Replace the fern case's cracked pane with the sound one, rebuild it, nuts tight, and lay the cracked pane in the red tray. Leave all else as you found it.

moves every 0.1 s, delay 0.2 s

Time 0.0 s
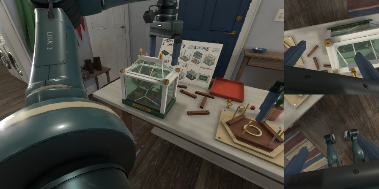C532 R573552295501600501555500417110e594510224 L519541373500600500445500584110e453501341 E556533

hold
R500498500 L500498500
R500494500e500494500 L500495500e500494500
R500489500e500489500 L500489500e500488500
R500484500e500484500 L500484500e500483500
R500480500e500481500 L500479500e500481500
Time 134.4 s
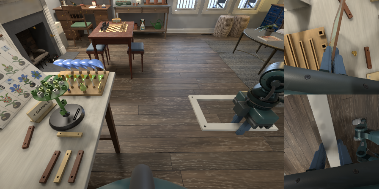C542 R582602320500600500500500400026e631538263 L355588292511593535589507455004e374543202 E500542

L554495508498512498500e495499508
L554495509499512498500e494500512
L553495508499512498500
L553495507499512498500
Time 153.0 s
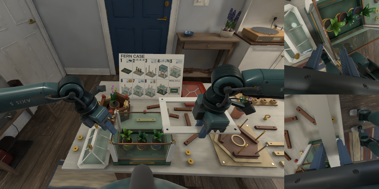C542 R549603317500600500500500400026e617535287 L470612324535594501581470449040e385554287 E500542

R480499499 L479503508495484503500e494494494
R480499499 L479502508495483503500
R481499499 L479502508495483504500
R481498499 L479502508495483504500
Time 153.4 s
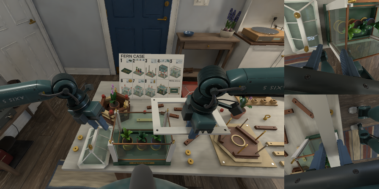C542 R540603316500600500500500400026e611535293 L460613328531595501592471474040e383552285 E500542

R481498499e484496512 L478502508495483503500
R481499499e483497512 L478502508495483503500
R480499499e482498512 L479502508496482503500
R480499499e483498511 L480502508496482504500
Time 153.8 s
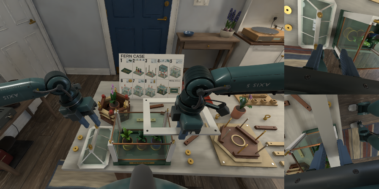C542 R532603316500600500500500400026e604534299 L451614332526597501597474501040e381551282 E500542

R481499498e483499510 L480503508496483504500
R481499499e482499510 L480503508496483503500
R481499499e481500510 L481504507497483503500
R481499499e481499509 L482506506497483504500
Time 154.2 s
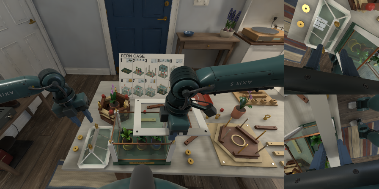C542 R522603315500600500500500400026e595533305 L441615336521598500593480532040e379550280 E500542

R481499499 L483507506497482504500
R481499499 L484507506497482503500
R481499499 L485508506497483503500
R480499499 L486510505498483504500
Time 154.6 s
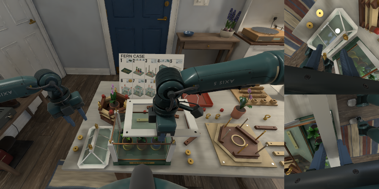C542 R513604314500600500500500400026e587534309 L433618339516599501581486557040e379551280 E500542

R481499499 L487511504498482504500
R484501499 L488511504498482503500
R486503499 L489512504498482503500
R488504499 L491513503498483504500
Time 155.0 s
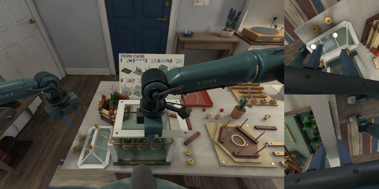C542 R506604314500600500500500400026e580534311 L428622341512599500566492575040e379551280 E500542

R490505499 L491514503499483504500
R490506499 L492515503499482504500
R491505500 L493516502499482503500
R494503500 L494517502499482503500
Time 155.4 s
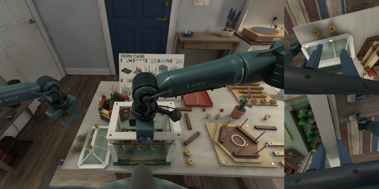C542 R500607313500600500500500400026e574536313 L423629343507600500540497591040e381554281 E500542

R498502500 L495518501499483504500
R500502500 L497518500500483504500e505505505
R500502500 L498517500500484503500e504503504
R500502500 L498516500500486503500
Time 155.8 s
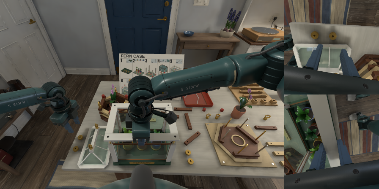C542 R499609313500600500500500400026e572537314 L421637344502600500515500599040e382557283 E500542

L499512500500490502500
R500499501
hold
R500499500501500499500
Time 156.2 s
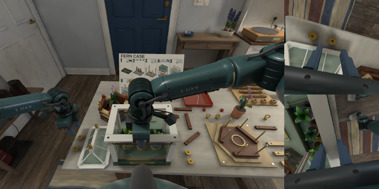C542 R499610313500600500500500400026e572538314 L421642344500600500499500600040e384558285 E500542

hold
L499500500
hold
L500500500
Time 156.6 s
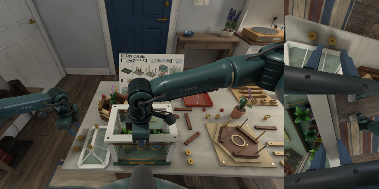C542 R499610313501600500500500400026e572538314 L421642344500600500500500600040e384558284 E500542

hold
R500499501
L500500501
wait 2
R500501500502500501500
R500504500503500501500
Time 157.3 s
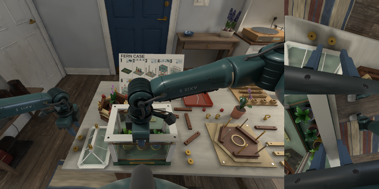C542 R499610313501600500500500400026e572538314 L421642344500600500500500600040e384558285 E500542

R501505500
R501505500
R500504500
R500503500
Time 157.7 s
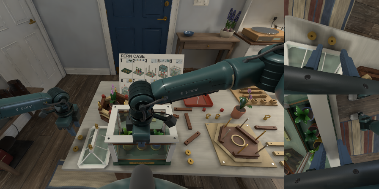C542 R499612313500600502501502400026e572539314 L421642344500600500500500600040e384558285 E500542

L500500499
R500500501
hold
L500500500
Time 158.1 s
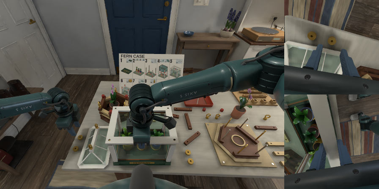C542 R499614313500600501500501400026e572540314 L421642344500600500500500600040e384558285 E500542

hold
R500502500
R500506500
R500508500
R500507500
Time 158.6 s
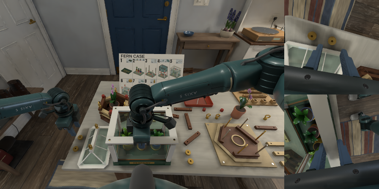C542 R499615313500600501500501400026e572541314 L421642344500600500500500600040e384558285 E500542

hold
R500500500
hold
hold
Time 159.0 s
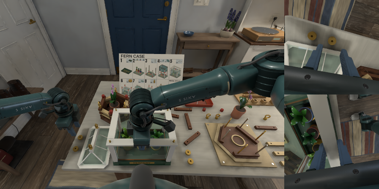C542 R499618314500600502500502400026e571542314 L421642344500600500500500600040e384558285 E500542

R500501500500500500518
hold
hold
hold
hold
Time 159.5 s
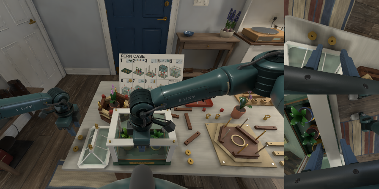C542 R499618314500600502500502400044e571542314 L421642344500600500500500600040e384558285 E500542

hold
R500494500 L500501500
R500484500 L500503500
R502475501500504500496e504482498 L500504500
R505469501500510500500 L500504500
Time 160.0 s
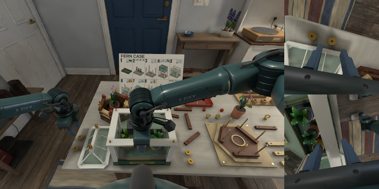C542 R499616314500600502500502400044e571542314 L421642344500600500500500600040e384558285 E500542

R517472500499518500500 L500503500
R536483501499525500500 L500503500
R549494501499529500500 L501504500
R553499501500530500500 L501504500
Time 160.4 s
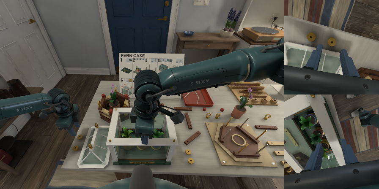C542 R508603314500600501475501403040e581532311 L421643344500600500500500600040e384559285 E500542

R553501501500529500500 L500504499
R553501501499528499500 L499504499
R552504501499530499500e542501469 L499504500
R550510501499533499500e538503468 L500504501
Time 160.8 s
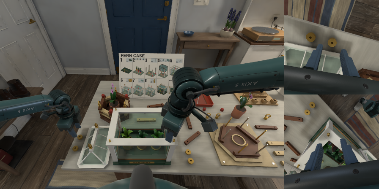C542 R528603314499600501440501420040e598533303 L421645344500600500500500600040e385560285 E500542

R545521501499535499500e531510471 L500504500
R537533501500537499500e521517478 L500504499
R525542500500536499500e513519487 L500504500
R514548500500531500500e503521498
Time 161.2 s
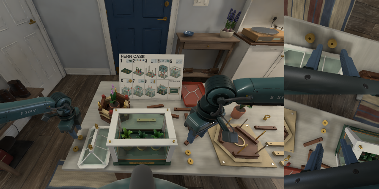C542 R550613315500600500406500467040e617538287 L421648344500600500500500600040e385561286 E500542

R506551500500521500500 L500502500
R502552499500509500500
R500548499 L499502500
R500542499
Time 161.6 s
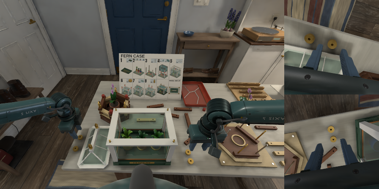C542 R554632315500600500400500499040e617545287 L421648344500600500500500600040e385561286 E500542

R499531500 L500502500
R500518500e494508504
R500508500e496502503
hold
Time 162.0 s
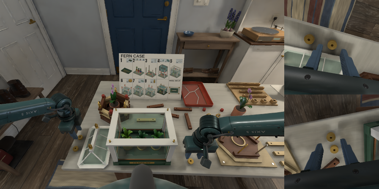C542 R554648315500600500400500499040e614554290 L421649344500600500500500600040e386562286 E500542

hold
hold
R500500500
hold
L501500501
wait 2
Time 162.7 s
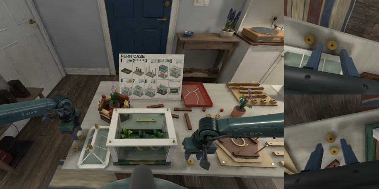C542 R554650315500600500400500499040e613555291 L421649344500600500500500600040e386562286 E500542

hold
R500506499 L500506500
R500513499500500500494 L500512500500500501494
R500517499 L500517500
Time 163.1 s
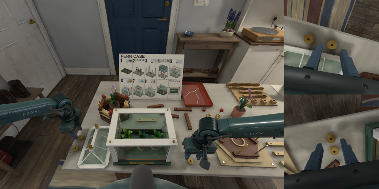C542 R554650315500600500400500499040e613555291 L421650344500600500500500600040e386562286 E500542

R501518499 L499518500
R500517499 L499515500
R500513499 L500511500
L500506500
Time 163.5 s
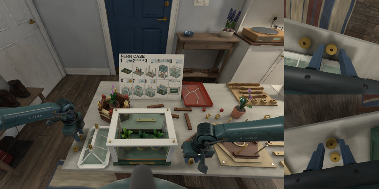C542 R554658315500600500400500499034e611559291 L421657344500600499500501600034e388565287 E500542

R500501500 L500502500
hold
R500500500500500500492 L500500500500500500492
hold
R500500500500500500492
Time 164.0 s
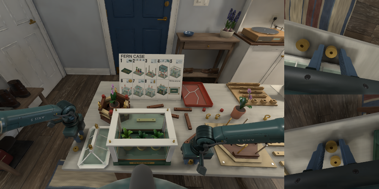C542 R554660315500600500400500499034e610561291 L421659344500600500500500600034e389567287 E500542

R500500500500500500492 L500500500500500500492
hold
hold
R500500500500500500492
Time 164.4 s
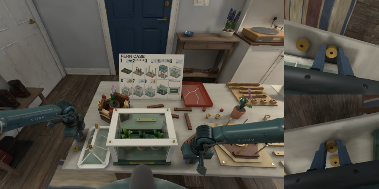C542 R554660315500600500400500499024e610561291 L421659344500600500500500600024e389567287 E500542

L500500500500500500492
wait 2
R500490500500498500500 L500492500
R500479501500492500500 L502483499
R500468501500475500500e505477501 L506475497501501500500
R500461500500459500500e506472500 L512472493500502500500
R500458501500451500500e507469498 L517470490500502500500
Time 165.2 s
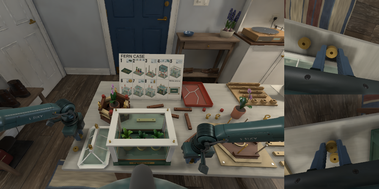C542 R554654315500600500401500489024e612555291 L422654344499600500500500600024e387564286 E500542

R499459501499450500500 L522470487499502499500
R498461503499450500500 L525471486499503499500
R496463506500450501500 L526472485500503500500
R494465510500450501500 L527472484500502500500
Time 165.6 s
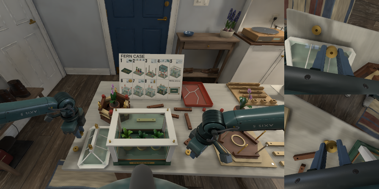C542 R554636315500600500434500425024e615543290 L430641339500600500503500600024e384558285 E500542

R492467512500449500500e494479504 L527472484499502500500e502489505
R490470515500449500500e491480508 L527472485499503500500e504489508
R488472518499449500500 L527472485500503500500e504489507
R486474521499450500500 L527472485500503500500
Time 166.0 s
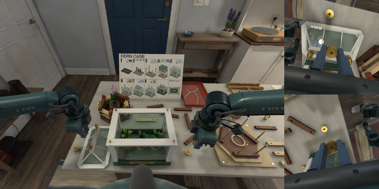C542 R552622319500600500494500400024e614537290 L440630333500600500507500600024e384555286 E500542

R483477523500450501500 L527472484
R481480527500450501500 L528472484499502500500
R480481529500449501500 L528472485500503500500
R478483531500449501500e476495517 L527472485500503500500
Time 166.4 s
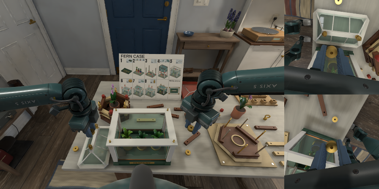C542 R544609329500600500572500430024e606531297 L453616324500600500511500599024e388550291 E500542

R477484532501449501500e474495517 L526473485500503500500
R477483532501449500500 L525476486
R479486530500450500500 L523482487499502499500
R483496524500452501500 L519490489499503499500
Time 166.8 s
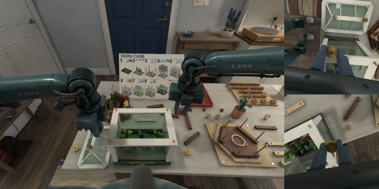C542 R536602340500600500600500490024e598529302 L464605318499600501515500599024e392547295 E500542

R488506516500457501500 L514498492500503500500
R494510508501472500500 L508503495
R499509503501488500500 L502505498
R500505500 L500504500
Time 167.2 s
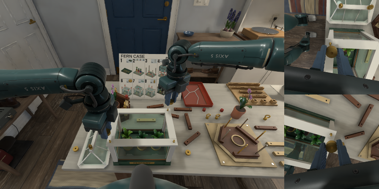C542 R528601351500600499579500562024e588533308 L472601313500600500519500598024e398545300 E500542

R500501500500499500500
hold
hold
R500507499500498500500 L499507500500497500500
